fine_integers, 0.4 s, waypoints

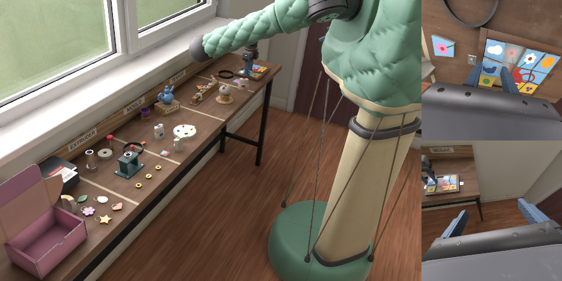R 659 -284 233, 74 34 -59, 56 -79 25, 110. L 732 136 38, -1 0 -100, 62 -78 0, 41. Base. Camera -1008 1116 927, 75 -33 -57, -38 -93 4
65856,-28415,23305,-25617,-9952,-14006,11000,73234,13639,3821,-29632,-10390,168,4100,0,0,0

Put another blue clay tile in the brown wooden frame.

65837,-28423,23316,-25615,-9959,-14021,11000,73201,13576,2735,-29635,-10378,160,3609,-1,3,2
